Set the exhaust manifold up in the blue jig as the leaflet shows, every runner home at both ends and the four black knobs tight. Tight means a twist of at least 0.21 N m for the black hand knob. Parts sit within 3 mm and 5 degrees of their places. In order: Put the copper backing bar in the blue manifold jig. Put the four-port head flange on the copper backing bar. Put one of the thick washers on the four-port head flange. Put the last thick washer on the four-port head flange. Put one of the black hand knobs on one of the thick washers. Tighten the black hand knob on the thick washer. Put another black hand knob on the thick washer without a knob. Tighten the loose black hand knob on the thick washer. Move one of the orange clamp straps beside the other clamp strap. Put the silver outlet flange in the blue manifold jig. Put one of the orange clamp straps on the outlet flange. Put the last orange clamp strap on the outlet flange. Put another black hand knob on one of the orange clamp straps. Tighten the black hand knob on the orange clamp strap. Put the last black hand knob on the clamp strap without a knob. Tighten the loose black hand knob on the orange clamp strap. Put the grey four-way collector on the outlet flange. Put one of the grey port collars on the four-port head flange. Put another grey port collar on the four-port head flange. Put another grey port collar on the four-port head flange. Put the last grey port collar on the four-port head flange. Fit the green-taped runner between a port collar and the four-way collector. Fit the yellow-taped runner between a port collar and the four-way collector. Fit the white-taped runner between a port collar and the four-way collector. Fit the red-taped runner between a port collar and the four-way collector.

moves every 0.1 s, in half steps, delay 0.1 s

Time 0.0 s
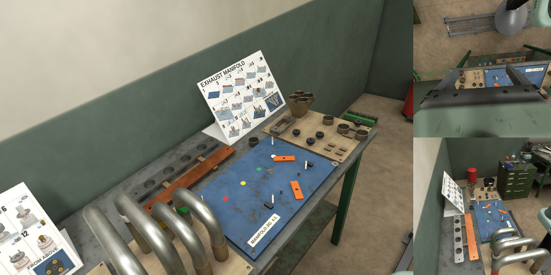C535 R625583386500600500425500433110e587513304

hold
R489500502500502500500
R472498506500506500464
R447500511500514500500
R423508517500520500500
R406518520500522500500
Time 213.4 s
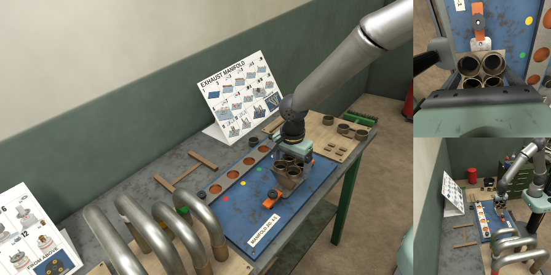C535 R547647401500600500432500573102e599524365

hold
R501498498
R500486500
R500472500
R498458499
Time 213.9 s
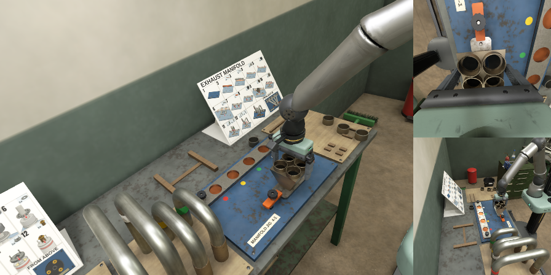C535 R547646401500600500432500573104e600523365

R494452494500498500460
R476464475500496500460
R456482455500492500460
R444508442500490500476
R442528443500490500500
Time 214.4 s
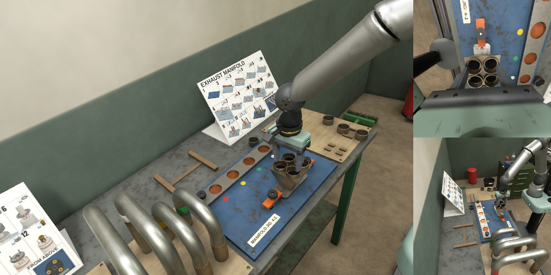C535 R541637395499600500430499571059e603521361

R448546455498490499500
R460552467500490500500
R477544480
R489530491499496502500
R497516498
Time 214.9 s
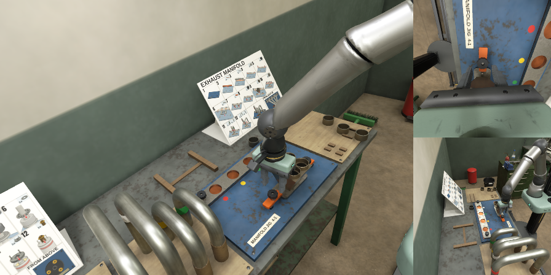C535 R529648384500600500424500565044e591527360

R499504502500500500500
R500500500
hold
R500502500
R499512502
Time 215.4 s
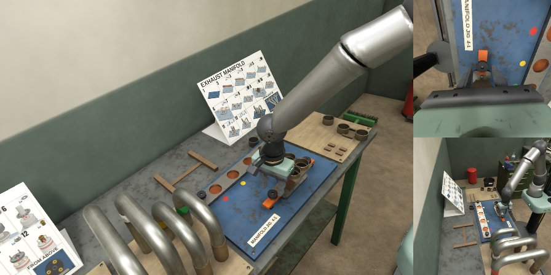C535 R529650384500600500423500564044e590528361

R501524503
R501528503
R500524500
R500514500
hold
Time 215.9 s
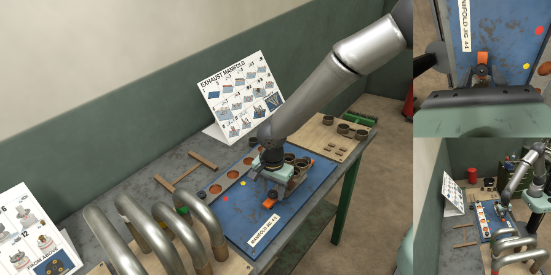C535 R529656384500600500423500564044e587531362

hold
R500500500500500500460
R500500500500500500460
R500500500500500500467
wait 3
R500500500500532500500e499498497
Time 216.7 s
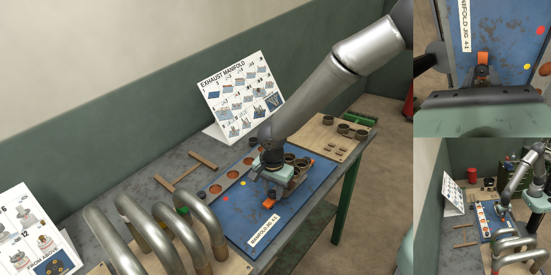C535 R529656384500600500423500564030e586531362

R500500500500558500500
R500500500500544500500
hold
hold
R500500500500526500500
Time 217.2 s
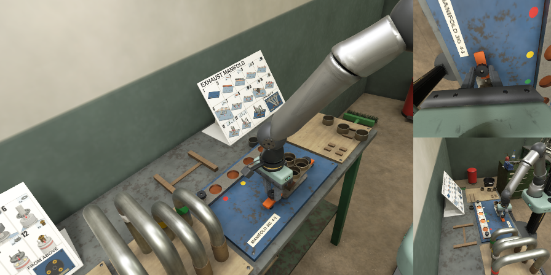C535 R529656384500600500444500583030e586531360

R500500500500544500500
R498500499500532500500
hold
hold
R500500500500524500500
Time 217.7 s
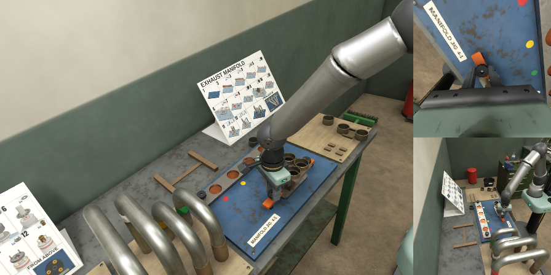C535 R529656384500600500463500593028e585531358

R500500500500544500500
R500500500500534500500
hold
hold
hold
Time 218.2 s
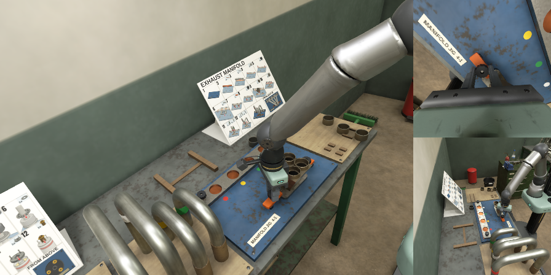C535 R529656384500600500480500598028e584531357

hold
R502500501500506500514
R502500501500506500513
hold
hold
R498490499
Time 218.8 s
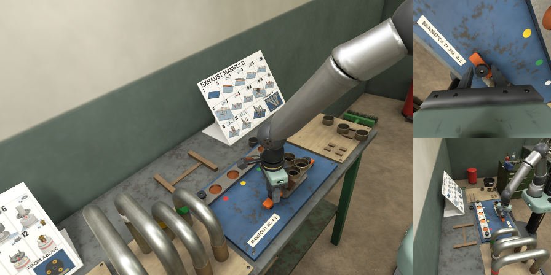C535 R529656384500600500483500598041e584531357

R498474499
R490462512500486500500
R468458534500462500500
R455458559500444500516
R453460577500434500500
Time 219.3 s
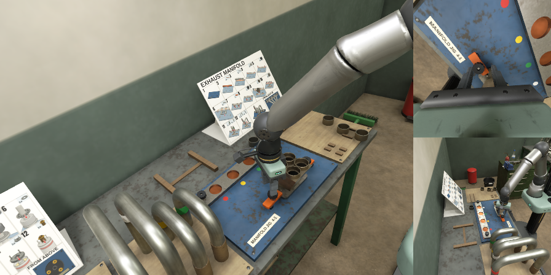C535 R525648388500600500470500595041e586530358

R460468588500432500500
R467474595500430500500
R475482601500430500500
R483488603500430500500
R489494605499430502500
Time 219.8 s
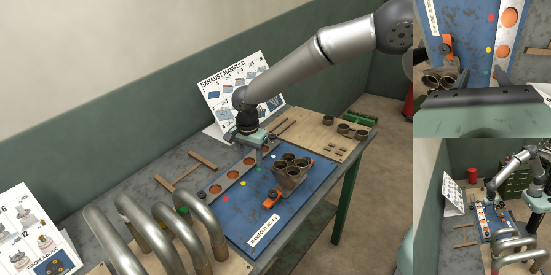C535 R515640412500600500418500557057e584537373

R495500604499430502500
R501508605502428501500
R508514605502428501500
R517518602500430500500
R525526597500430500500
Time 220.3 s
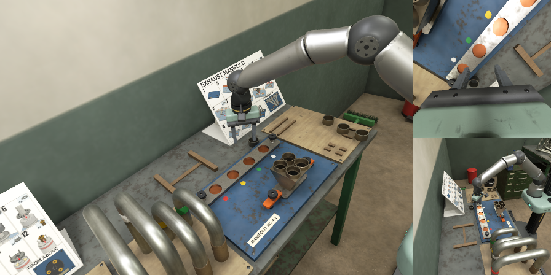C535 R515641441500600500400500493057e583549393

R531534589502432501500
R537538579502436501500
R534536558500448500500
R524532532500468500500
R511520512500486500500
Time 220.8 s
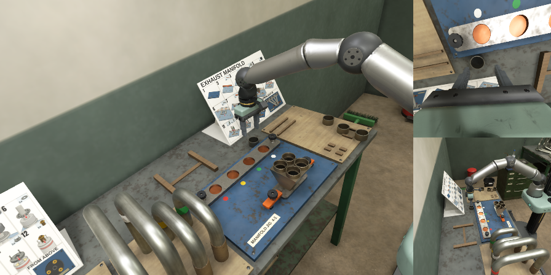C535 R524650464501600499422500437057e588561408

R505508503500496500500
hold
hold
hold
R501516498502500501500
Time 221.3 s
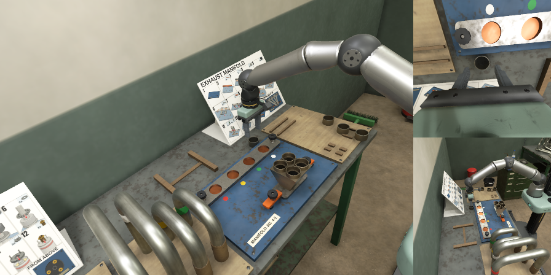C535 R525652466500600499426500432057e589562410

R503532499
R503540499e502516511
R500542500
R500540500
R500532500
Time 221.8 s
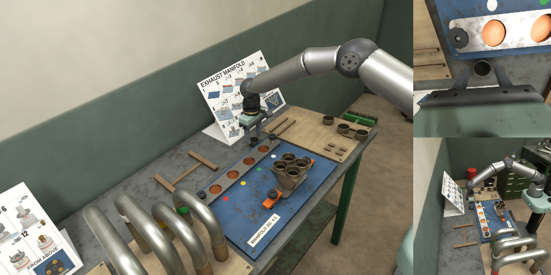C535 R526661466500600500426500432057e588565411

R500518500
hold
hold
R500500500500500500460
R500500500500500500460
R500500500500500500460
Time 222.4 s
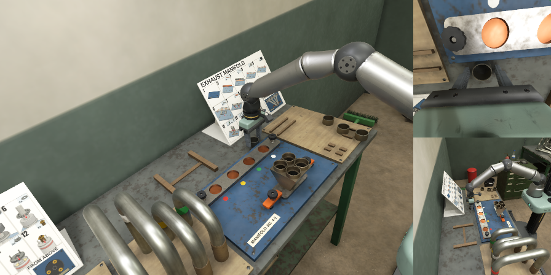C535 R526665466500600500426500432057e588568412

R500500500500500500490
R500498500500500500490
R500488500500500500490
R500478500
R500474500
R500476500
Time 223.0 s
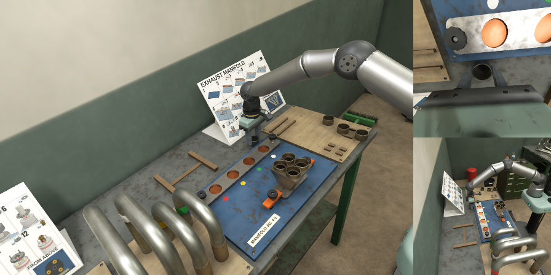C535 R526663465500600500426500432044e588566412

R500484500
hold
hold
R492494487500496500500
R482486472498492499500
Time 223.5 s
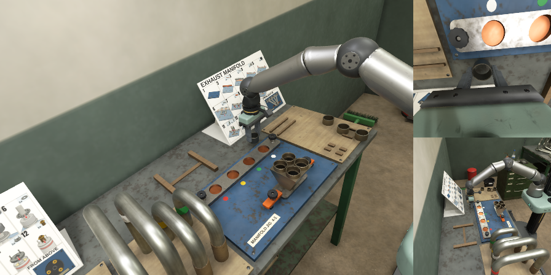C535 R526659465500600500426500432044e589565411

R468480450498488499500
R457478434498484499500
R449478421498482496500
R445480416497480498500
R444482414497480498500
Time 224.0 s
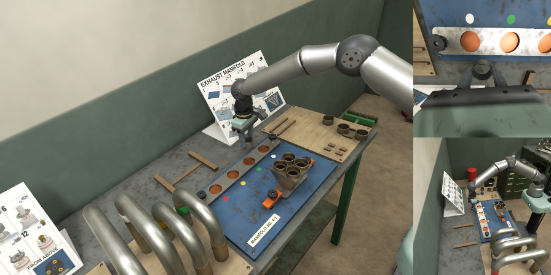C535 R516654451502600499435500424044e584561405

R446484415497480498500
R444490414497480498500
R444494414497480498500
R444496414496480500500
R444498414496480500500
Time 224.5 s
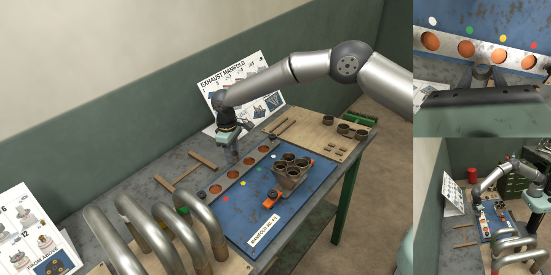C535 R500651427504600496452499413044e575561395

R446504415497480498500
R446510417497482498500
R455512433496486500500
R468516450497488501500
R484518473
